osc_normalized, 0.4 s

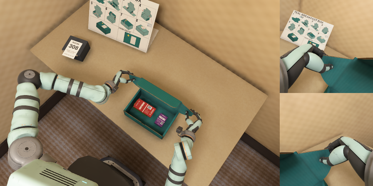R 594 -166 183, 61 67 -42, 74 -67 0, 7, tips 13 29 105, 18 48 105, 3 49 106. L 595 157 183, 60 -67 -43, -74 -67 0, 4, tips 13 -30 104, 18 -45 104, 3 -47 105. Base. Camera 235 -139 1144, 30 21 -93, 56 -83 -1

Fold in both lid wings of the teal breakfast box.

[-0.073, 0.018, -0.006, -0.002, 0.001, -0.110, 1.00, 0.017, 0.140, -0.068, -0.005, -0.071, -0.036, 0.000, -0.057, -0.025, -0.069, -0.018, 0.003, 0.002, -0.015, 0.105, 1.00, 0.010, -0.062, -0.037, 0.000, 0.036, -0.018, 0.005, 0.036, -0.021, 0.000, 0.000, 0.000]
